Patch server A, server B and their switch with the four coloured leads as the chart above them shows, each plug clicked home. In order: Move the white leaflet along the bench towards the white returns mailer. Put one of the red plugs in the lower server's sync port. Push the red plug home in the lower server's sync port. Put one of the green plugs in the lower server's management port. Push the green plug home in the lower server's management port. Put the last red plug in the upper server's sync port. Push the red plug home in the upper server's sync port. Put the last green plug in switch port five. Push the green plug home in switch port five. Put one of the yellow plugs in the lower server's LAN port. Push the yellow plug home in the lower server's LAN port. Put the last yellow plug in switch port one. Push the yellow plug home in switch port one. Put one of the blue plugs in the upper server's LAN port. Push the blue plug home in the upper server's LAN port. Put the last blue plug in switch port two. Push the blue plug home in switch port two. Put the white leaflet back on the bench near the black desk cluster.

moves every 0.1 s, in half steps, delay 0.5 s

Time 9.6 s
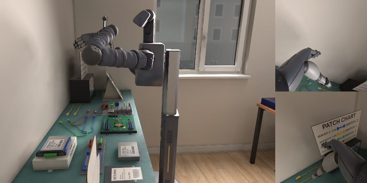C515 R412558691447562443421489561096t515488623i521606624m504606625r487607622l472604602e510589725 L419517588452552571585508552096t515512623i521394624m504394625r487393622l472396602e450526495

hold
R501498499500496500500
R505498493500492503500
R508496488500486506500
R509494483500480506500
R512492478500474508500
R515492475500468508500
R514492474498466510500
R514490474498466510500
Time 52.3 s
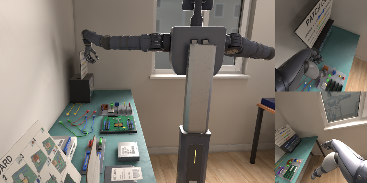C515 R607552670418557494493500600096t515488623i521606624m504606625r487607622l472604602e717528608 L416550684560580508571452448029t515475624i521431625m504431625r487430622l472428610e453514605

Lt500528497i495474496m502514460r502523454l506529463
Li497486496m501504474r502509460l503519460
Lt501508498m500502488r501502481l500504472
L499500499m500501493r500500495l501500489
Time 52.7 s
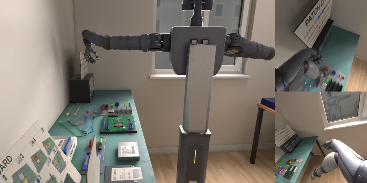C515 R607552670418557494493500600096t515488623i521606624m504606625r487607622l472604602e718528608 L416550684560580508571452447039t514484626i520420628m504441619r488438617l473432608e453514605

Lm500501496r500500498l501500497
Lr500499497l501500497
Lr500500498l500500498
L501498501r500499499
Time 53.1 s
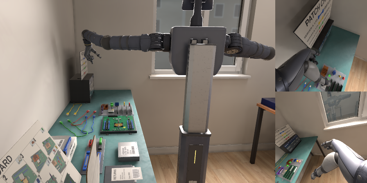C515 R607552671418557494493500600096t515488623i521606624m504606625r487607622l472604602e718528608 L416550684560580508571452448070t514510623i515395624m506455579r490461571l478462569e453514605

Lr500499499l500500499e503506503
hold
L501502499e504516504
Le504520507
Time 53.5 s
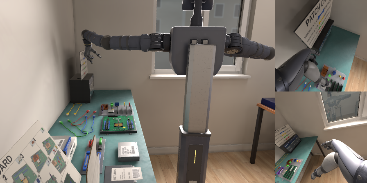C515 R607552671418557494493500600096t515488623i521606624m504606625r487607622l472604602e718528608 L416551684560580508571452448071t515512623i515395624m506456575r490461567l479461561e453514605

hold
Le505516506
Le507520513
Le508520512
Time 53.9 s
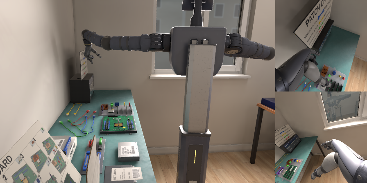C515 R607552671418557494493500600096t515488623i521606624m504606625r487607622l472604602e718528608 L416550684560580508571452448071t515512623i515395624m506456574r490460566l479461560e453515605

hold
hold
hold
hold
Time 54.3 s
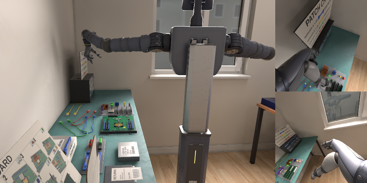C515 R607552671418557494493500600096t515488623i521606624m504606625r487607622l472604602e718528608 L416550684560580508571453447071t515512623i515395624m506456574r490460566l479461560e454518607

hold
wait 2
L501510486503498500500t500489502i500512502e493516471
L500518473507494502500t500483502i500518502
L500524465510494502500t500484501i500517501
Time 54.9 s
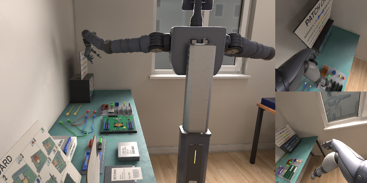C515 R607552671418557494493500600096t515488623i521606624m504606625r487607622l472604602e718528608 L416550684560580508571452448071t515512623i515395624m506456574r490460566l479461560e455521608

L502524463511494500500t500489500i500512500e476474406
L504526466510494502500t500490500i500512500e479432406
L508528468510494502500t500486500i500512500e486392423
L510532466511492500500t500488500i500512500e501378442
L505536461511490500500t500490500i500507500
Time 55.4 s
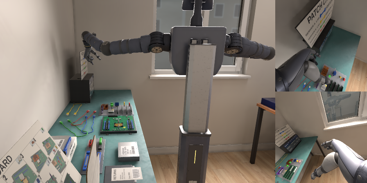C515 R607552671418557494493500600096t515488623i521606624m504606625r487607622l472604602e718528608 L416553681559580512572455448053t515500625i515408626m506456574r490460566l479461560e453523602

L502540455511490503500t500492500i500505500
L501548445515488505500t500500499i500503499
L503560429520486507500t501484496i502520495m500500498r500500498l500499498
L506568421521484508500t500499500i500501500m501500500r499500500l500499500
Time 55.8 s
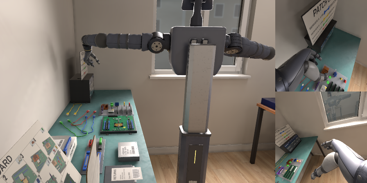C515 R607552670418557494493500600096t515488623i521606624m504606625r487607622l472604602e717528608 L417559674557579521575460447031t515486625i515423625m506456574r490460566l479461560e448510583

L509568421519482509500t501481496i502515496m500500498r500500499l500499499
R500500500 L509564430517484509500t499505501i498491502m500500501r500500501l500500501
L507558439515488508500t499505501
R500500500 L507554445514488506500
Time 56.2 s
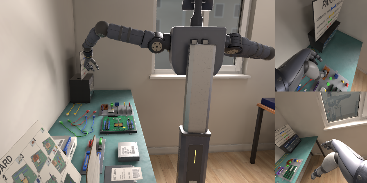C515 R607552671418557494493500600096t515488623i521606624m504606625r487607622l472604602e718528608 L418571662552577536581469450017t516476624i516433624m506457574r490460566l479461559e451492570

L508554444512488508500t500504501
L510554442512488510500
L511552444512488510500
L511550447514488509500
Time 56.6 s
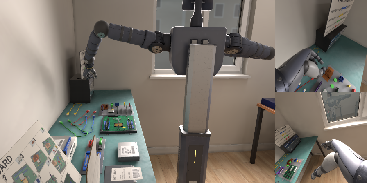C515 R607552671418557494493500600096t515488623i521606624m504606625r487607622l472604602e717528608 L419584647542574552588481457010t515471623i516435624m506457574r490460566l478461559e452498555

L509544454511490509500
L507536464508494506500
L504526475505496506500
L502518485504496504500
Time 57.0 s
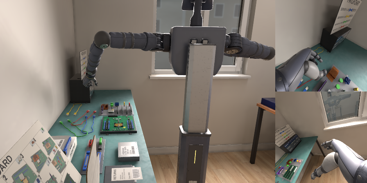C515 R607552670418557494493500600096t515488623i521606624m504606625r487607622l472604602e718528608 L420596635531571563593491464016t515475624i515431625m506457574r490460566l478461560e458513539

L502510490
hold
L500502494500498500500
R499500501
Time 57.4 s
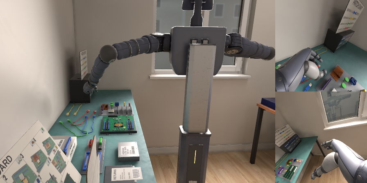C515 R607552670418557494493500600096t515488623i521606624m504606625r487607622l472604602e718528608 L421604627524567570595499469016t515475624i515431625m506457574r490460566l478461560e467529528

hold
hold
hold
hold
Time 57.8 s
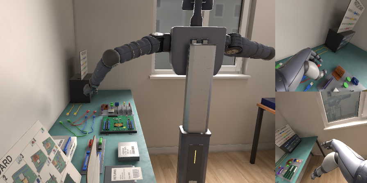C515 R607552670418557494493500600096t515488623i521606624m504606625r487607622l472604602e718528608 L422605626522567571596500470016t515475624i515431625m506457574r490460566l478461560e469532526

hold
R501508499e501508499 L500508500e500510500
R501522499e501522499 L500522500e500524500
R500536500e500536500 L500536503e500536500
R500546500e500544500 L500546503e501548501
R500554500e499548499 L500552500e503554500
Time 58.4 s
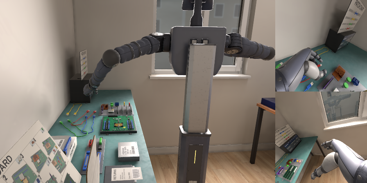C515 R607552671418557494493500600096t515488623i521606624m504606625r487607622l472604602e717528608 L422605626522567571596500471016t515475624i515431625m506457574r490460566l478461560e469532526

R500550500e499546499 L500550500e503550500
R500540500e500540500 L500540500e500540500
R500538500e500538500 L500538500e500538500
R500538500e500538500 L500538500e500538500
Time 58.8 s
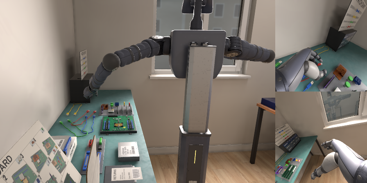C515 R607559670418557494493500600096t515488623i521606624m504606625r487607622l472604602e717535608 L422613626522567571596500471016t515475624i515431625m506457574r490460566l478461560e469540526

R500534500e500536500 L500536500e499536499
R500538500e500540500 L500538500e500540500
R501538499e500538500 L500536500e500538500
R500530500e501534501 L501528499e497528497
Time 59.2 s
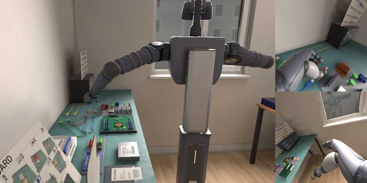C515 R607570671418557494493500600096t515488623i521606624m504606625r487607622l472604602e717544608 L422623626522567571596500471016t515475624i515431625m506457574r490460566l478461560e469550526

R500514500e501522501 L501514499e496514498
Le497502500
L500500500
hold
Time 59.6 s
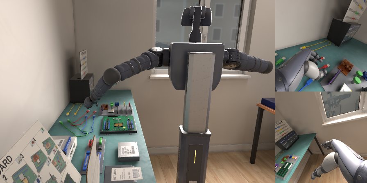C515 R607577671418557494493500600096t515488623i521606624m504606625r487607622l472604602e717551608 L422630626522567571596500471016t515475624i515431625m506457574r490460566l478461560e469556526

hold
hold
hold
hold
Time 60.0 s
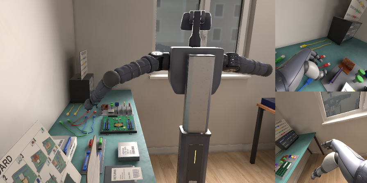C515 R607579671418557494493500600096t515488623i521606624m504606625r487607622l472604602e718556608 L422633626522567571596500471016t515475624i515431625m506457574r490460566l478461560e469560526

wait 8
Le497494503
Le496494504
Le496492504
Le493488504
Le491486505
Le490480507
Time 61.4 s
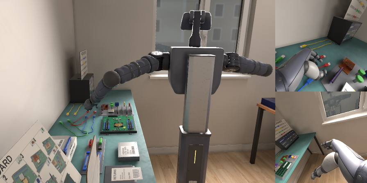C515 R607580671418557494493500600096t515488623i521606624m504606625r487607622l472604602e717556608 L422633626522567571596500471016t515475624i515431625m506457574r490460566l478461560e469560526

Le487476509
Le482470513
Le475462523
Le469456534
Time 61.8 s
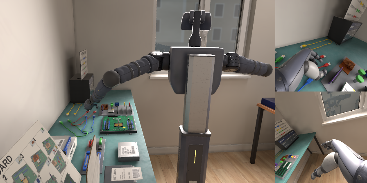C515 R607580671418557494493500600096t515488623i521606624m504606625r487607622l472604602e718556608 L422633626522567571596500471016t515475624i515431625m506457574r490460566l478461560e468559526

Le470452536
Le470452541
Le473456541
Le475460547
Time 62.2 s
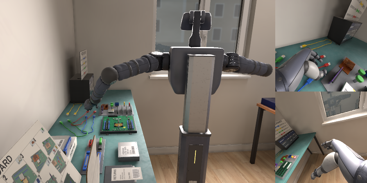C515 R607580670418557494493500600096t515488623i521606624m504606625r487607622l472604602e718556608 L422633626522567571596500471016t515475624i515431625m506457574r490460566l478461560e464552530

Le478464547
Le480468549
Le484470545
Le485472546
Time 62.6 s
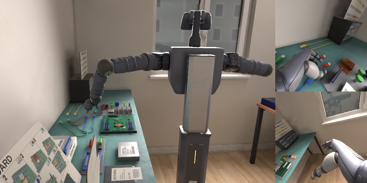C515 R607580671418557494493500600096t515488623i521606624m504606625r487607622l472604602e717556608 L422633626522567571596500471016t515475624i515431625m506457574r490460566l478461560e459544536

Le487478545
Le488484543
Le491486538
Le493488536
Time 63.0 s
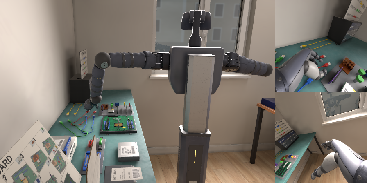C515 R607580670418557494493500600096t515488623i521606624m504606625r487607622l472604602e717556608 L422633626522567571596500471016t515475624i515431625m506457574r490460566l478461560e453535549

Le494490532
L500500503e494494532
L500502506e496500520
L498506510e497506514
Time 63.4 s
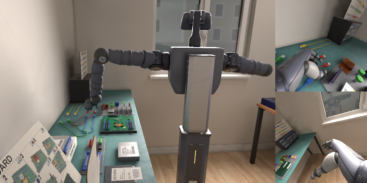C515 R607580671418557494493500600096t515488623i521606624m504606625r487607622l472604602e717556608 L422633626522567571596500471016t515475624i515431625m506457574r490460566l478461560e451530558

L494512517
L492516524
L492518529500502500500
L492520532
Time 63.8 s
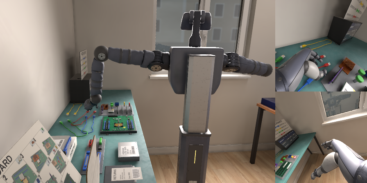C515 R607580671418557494493500600096t515488623i521606624m504606625r487607622l472604602e717556608 L422633626522567571596500471016t515475624i515431625m506457574r490460566l478461560e450529564

L493520528
L493520522
L495518513
L500516506
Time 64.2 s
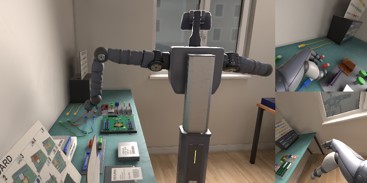C515 R607580670418557494493500600096t515488623i521606624m504606625r487607622l472604602e717555608 L421635629522567571596500471016t515475624i515431625m506457574r490460566l478461560e449531567

L500512503
L500508500
hold
hold
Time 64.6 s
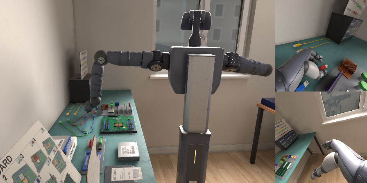C515 R607580671418557494493500600096t515488623i521606624m504606625r487607622l472604602e717555608 L419640636523567571595500470016t515475624i515431625m506457574r490460566l478461560e448536572

L500500500
hold
hold
hold
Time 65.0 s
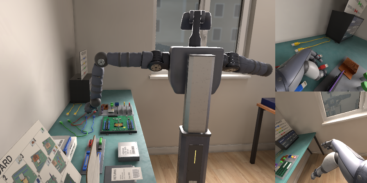C515 R607580671418557494493500600096t515488623i521606624m504606625r487607622l472604602e717555608 L419643636523567571595500470016t515475624i515431625m506457574r490460566l478461560e448539574

hold
L500500500
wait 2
L500502500
L500504500
L500506500501498501500
L500506500
L500506500
L499506499
L500508500
